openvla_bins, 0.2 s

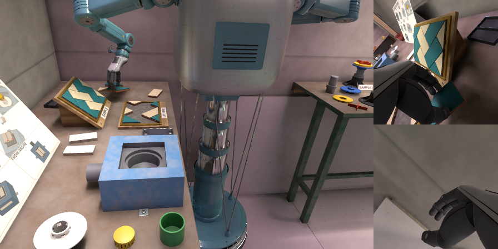R 401 -392 1372, -5 88 47, -13 -47 87, 32, tips 15 23 124, 24 70 125, 7 70 126. L -345 -189 1198, -6 88 47, 21 -45 87, 34, tips 15 -23 124, 23 -71 125, 6 -73 125. Base. Camera 490, 5 -88 -47

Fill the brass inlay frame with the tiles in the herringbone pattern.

128 128 128 128 128 128 84 128 128 128 128 128 128 128 128 128 165 134 109 127 152 141 52 128 128 128 128 128 128 128 128 128 128 128 128
